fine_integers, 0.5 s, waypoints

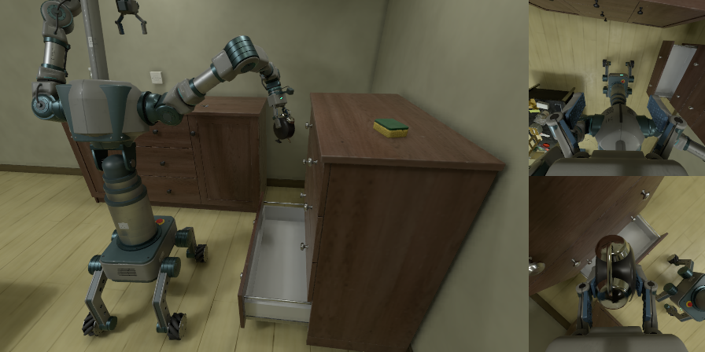R 243 -671 870, -37 -26 -89, -68 73 7, 50. L 452 30 1227, 0 0 -100, 0 -100 0, 96. Base. Camera -881 -632 1240, 87 4 -50, 4 -100 -1
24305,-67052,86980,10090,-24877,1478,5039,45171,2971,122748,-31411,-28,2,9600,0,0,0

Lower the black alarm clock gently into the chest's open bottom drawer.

20622,-67016,67723,7666,-24990,1206,3800,45196,2994,122736,-31414,-28,4,9600,0,-10,0
